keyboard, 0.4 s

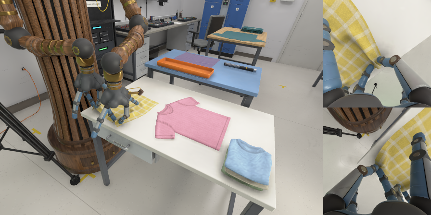R -317 490 707, 0 100 0, 87 0 -49, 0, tips 0 -8 180, 128 0 172, 0 9 180, -116 0 177. L -176 512 618, 0 100 0, 87 0 -50, 20, tips 0 12 178, 146 0 157, 0 -28 179, -146 0 158. Base. Camera 1231, 4 57 82, 100 -6 0

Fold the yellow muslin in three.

L> x6 thumb 0 -7 0
